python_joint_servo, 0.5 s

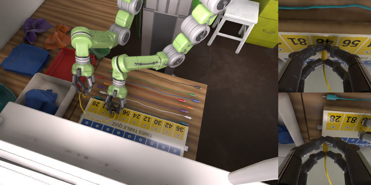R joints 14 -20 51 102 139 134 26, 496 -266 161, 47 4 -88, -9 100 0, 0, tips 18 -5 147, 18 7 147, -18 11 147, -18 -7 147. L joints -46 15 4 96 122 110 95, 514 -114 67, 55 -1 -83, 1 100 -1, 0, tips 18 6 146, 18 -7 146, -18 -11 146, -18 8 146. Torso joints 662. Base. Camera 845 95 942, -47 -12 -88, -29 96 2
right.servo_j([0.251, -0.355, 0.890, 1.779, 2.434, 2.336, 0.447])
right.gripper.move(0.000)
right.move_thumb(0.018, -0.005, 0.147)
right.move_index(0.018, 0.007, 0.147)
right.move_middle(-0.018, 0.011, 0.147)
right.move_ring(-0.018, -0.007, 0.147)
left.servo_j([-0.806, 0.267, 0.076, 1.667, 2.126, 1.911, 1.659])
left.gripper.move(0.000)
left.move_thumb(0.018, 0.006, 0.146)
left.move_index(0.018, -0.007, 0.146)
left.move_middle(-0.018, -0.011, 0.146)
left.move_ring(-0.018, 0.008, 0.146)
torso.move(0.662)
base.move(0.000, 0.000, 0.000)

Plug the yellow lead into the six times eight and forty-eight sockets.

right.servo_j([0.252, -0.357, 0.891, 1.781, 2.433, 2.338, 0.445])
right.move_thumb(0.018, -0.001, 0.146)
right.move_index(0.018, 0.000, 0.144)
right.move_middle(-0.018, 0.004, 0.145)
right.move_ring(-0.018, -0.001, 0.144)
left.servo_j([-0.800, 0.276, 0.089, 1.665, 2.114, 1.953, 1.624])
left.move_thumb(0.018, 0.003, 0.145)
left.move_index(0.018, -0.003, 0.144)
left.move_middle(-0.018, -0.005, 0.145)
left.move_ring(-0.018, 0.003, 0.144)
